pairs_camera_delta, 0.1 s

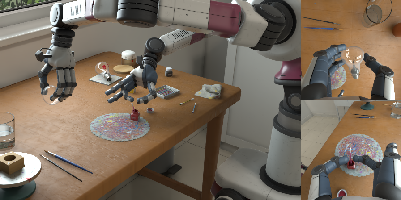R -53 6 1554, -28 80 -53, -95 -16 26, 9, tips 0 -15 130, 23 93 137, 0 12 131, -23 93 137. L -291 -20 1398, -19 96 20, -81 -27 53, 53, tips 0 39 145, 23 -20 146, 0 -31 147, -23 -21 145. Camera 717, 4 -91 -41

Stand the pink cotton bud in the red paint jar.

R: position x=+2 y=-6 z=+1 grip=+24 thumb thumb_x=+0 thumb_y=-12 thumb_z=+0 index index_x=+0 index_y=+6 index_z=-5 middle middle_x=+0 middle_y=+12 middle_z=+0 ring ring_x=+0 ring_y=+6 ring_z=-5 | L: position x=+0 y=+0 z=+0 grip=-14 thumb thumb_x=+0 thumb_y=-10 thumb_z=-1 index index_x=+0 index_y=+0 index_z=+0 middle middle_x=+0 middle_y=+16 middle_z=-4 ring ring_x=+0 ring_y=+2 ring_z=-1
